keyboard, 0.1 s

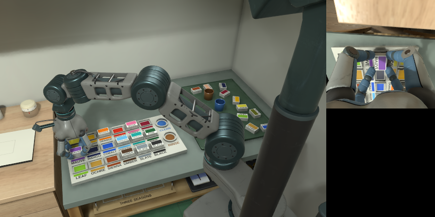R -312 731 696, 0 100 0, 40 0 92, 43, tips 0 -31 156, 30 0 157, 0 30 157, -31 0 157. Base. Camera 774, 0 62 79, 100 0 0

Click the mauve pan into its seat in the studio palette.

> x14 thumb 0 -4 1 index 7 0 2 middle 1 7 3 ring -8 0 3
